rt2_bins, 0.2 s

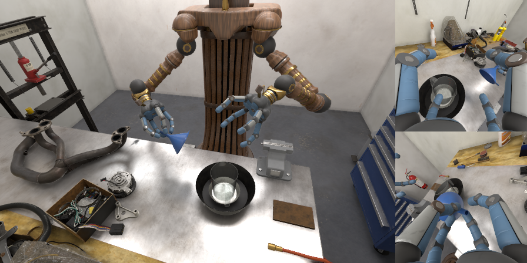R 712 -174 249, 57 66 -50, -14 -51 -85, 11, tips 0 -14 178, 35 0 179, 0 17 180, -35 0 179. L 729 147 343, 66 -66 -37, -15 -59 79, 158, tips 0 88 179, 89 0 179, 0 -89 179, -89 0 179. Camera 1365 212 856, -73 -24 -64, -26 96 -7

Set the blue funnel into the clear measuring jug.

0 135 144 137 157 131 128 255 128 128 128 128 128 128 128 128 128 128 128 128 128 116 132 100 128 128 49 128 128 128 128 128 128 128 128 128 128 128 128
